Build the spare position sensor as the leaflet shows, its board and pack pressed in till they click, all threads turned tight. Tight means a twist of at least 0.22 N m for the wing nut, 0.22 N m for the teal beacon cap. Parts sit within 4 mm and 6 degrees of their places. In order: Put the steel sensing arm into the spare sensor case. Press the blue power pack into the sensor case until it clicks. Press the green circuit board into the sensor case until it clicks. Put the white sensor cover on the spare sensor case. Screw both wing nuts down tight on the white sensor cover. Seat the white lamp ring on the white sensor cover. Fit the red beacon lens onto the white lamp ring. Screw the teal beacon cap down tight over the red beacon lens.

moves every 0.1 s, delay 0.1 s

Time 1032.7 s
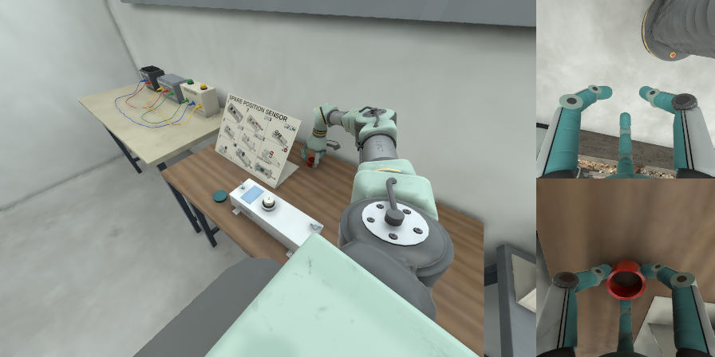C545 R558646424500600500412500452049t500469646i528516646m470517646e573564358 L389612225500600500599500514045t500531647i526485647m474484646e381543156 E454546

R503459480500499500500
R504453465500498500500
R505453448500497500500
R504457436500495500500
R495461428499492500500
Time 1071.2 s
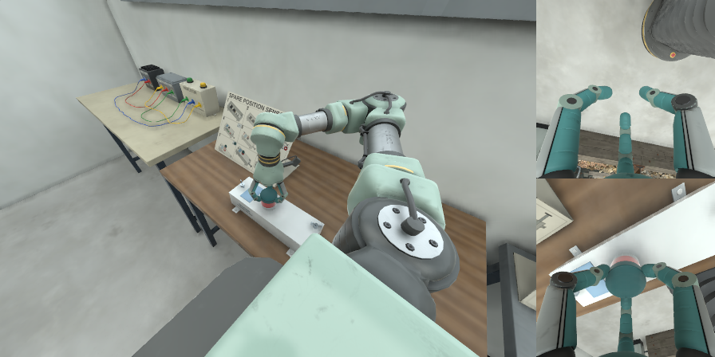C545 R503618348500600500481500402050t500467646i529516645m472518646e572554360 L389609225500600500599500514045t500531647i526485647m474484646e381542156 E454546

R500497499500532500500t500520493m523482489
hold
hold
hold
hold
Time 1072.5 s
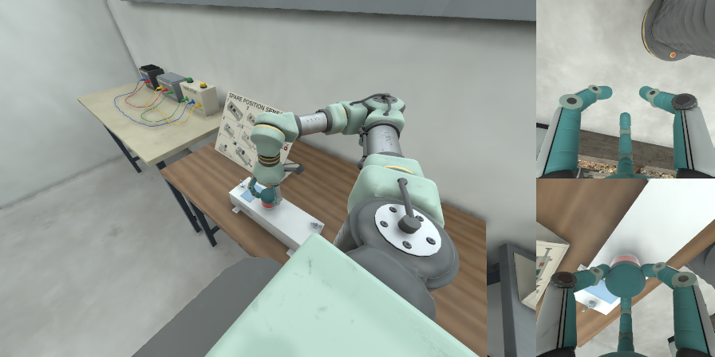C545 R503618348500600500449500414050t500467646i529516646m472517646e572556360 L389609225500600500599500514045t500531647i526485647m474484646e381542155 E454546

R500496499500522500500
hold
hold
R501496499
hold
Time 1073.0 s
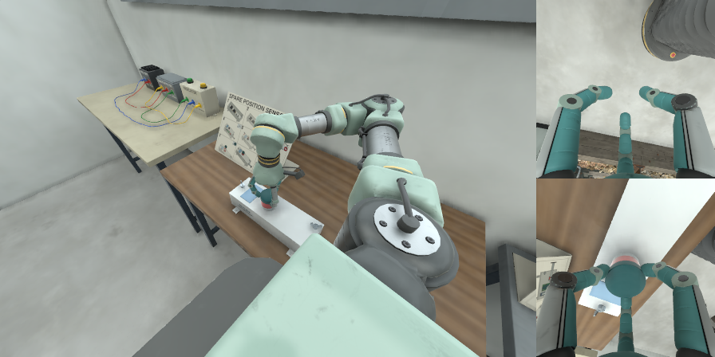C545 R503619348500600500433500426050t500467646i529516646m472517646e572556360 L389610225500600500599500514045t500531647i526485647m474484646e381542155 E454546

Rt500519493i475490489m520481489
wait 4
R501495499t500510497i486495496m511490496
R500493499t500499500i499500500m501500500
R500482500t500499500i501501500m499501500
R498471502t500498500i502501500m498501500
R491464511t500497499i502501499m497501499
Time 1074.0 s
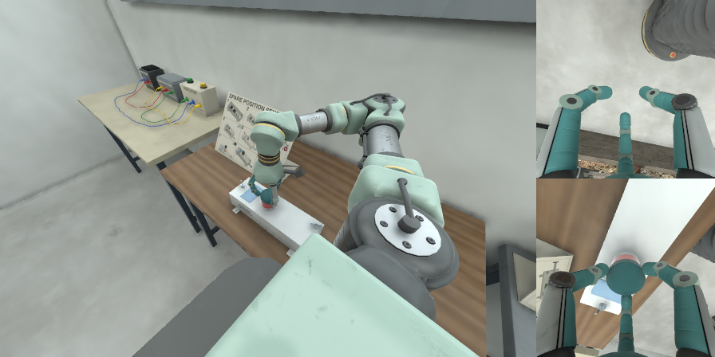C545 R503616348500600500432500426055t500464646i532517646m471519646e572556359 L389610225500600500599500514045t500531647i526485647m474484646e381542155 E454546

R482467523t500492500i506504500m492503500
R470479539t500490500i508506500m490505500
R462492550t500492501i507505501
R463502549m495502500
R469506540i502502500
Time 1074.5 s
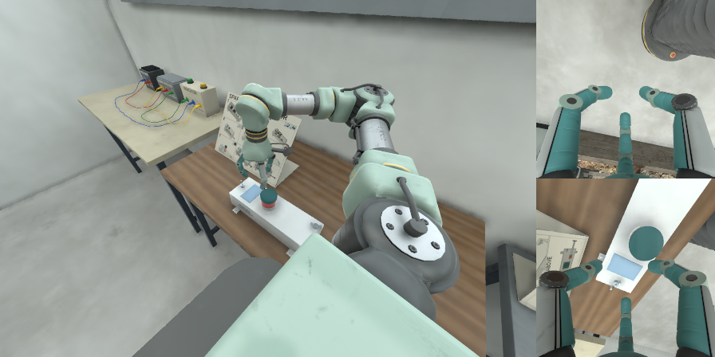C545 R493607361500600499432500427075t500454646i539522646m461523646e565551362 L389610225500600500599500514045t500531647i526485647m474484646e381542156 E454546

R481505525501500501500i501501500
hold
hold
hold
hold
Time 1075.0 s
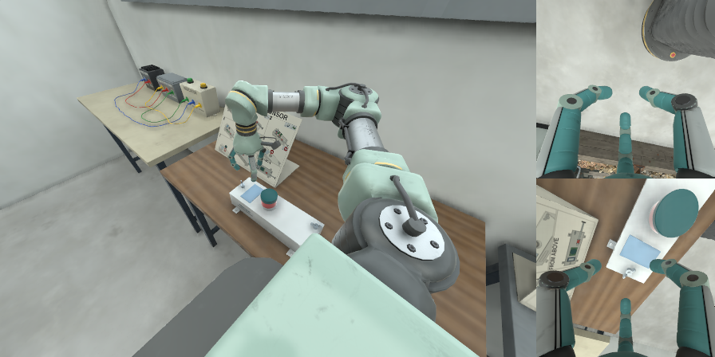C545 R487609370500600500432500427078t500453647i541523647m460523646e557552364 L389610225500600500599500514045t500531647i526485647m474484646e381542155 E454546

hold
hold
hold
R501500499
hold
hold
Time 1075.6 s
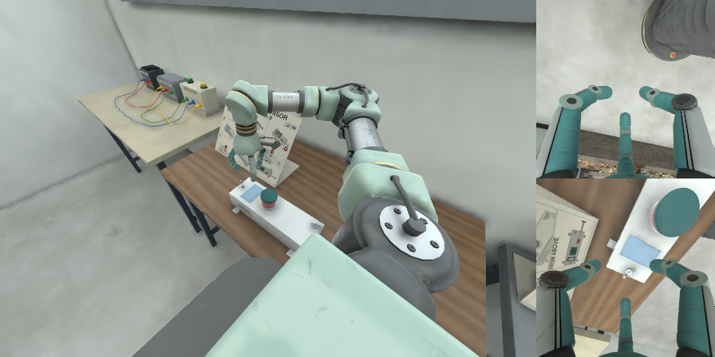C545 R486609370500600500432500427078t500453647i541523647m460523646e557552364 L389610225500600500599500514045t500531647i526485647m474484646e381542155 E454546

hold
R495493497
R487486495e483491503
R476476491e473485504
R468468488
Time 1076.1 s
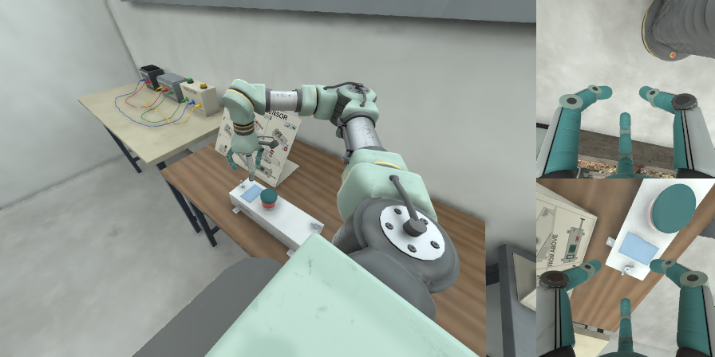C545 R484607369500600500432500427078t500453647i541523647m460523646e555552365 L389610225500600500599500514045t500531647i526485647m474484646e381542155 E454546

R462464485
R461461485
R466466487
R474473490
R485483493
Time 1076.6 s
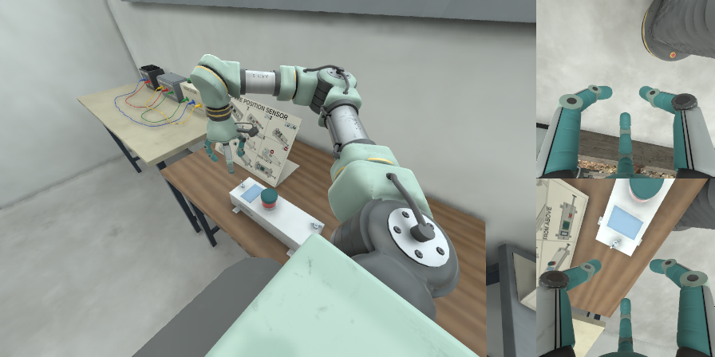C545 R470594364500600500432500427078t500453647i541523647m460523646e541543366 L389610225500600500599500514045t500531647i526485647m474484646e381542156 E454546

hold
R499496498500500500500
hold
hold
hold
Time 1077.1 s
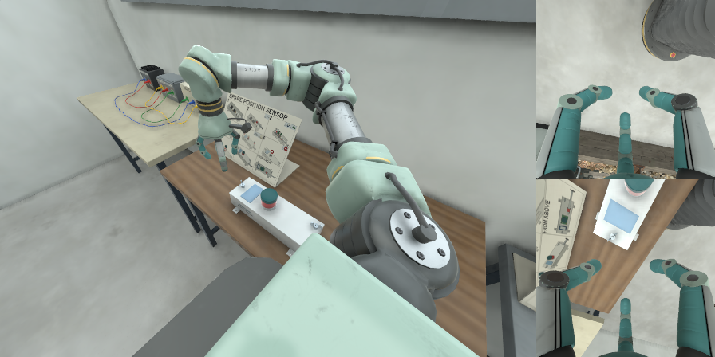C545 R467591363500600500432500427078t500453647i541523647m460523646e537541366 L389610225500600500599500514045t500531647i526485647m474484646e381542155 E454546

hold
hold
hold
hold
hold
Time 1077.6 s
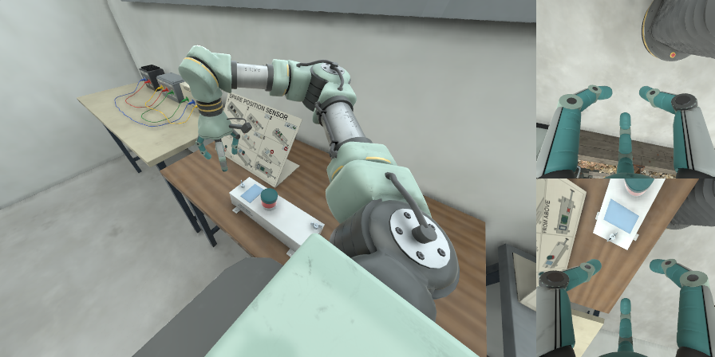C545 R467591363500600500432500427078t500453647i541523647m460523646e537541366 L389610225500600500599500514045t500531647i526485647m474484646e381542155 E454546

done
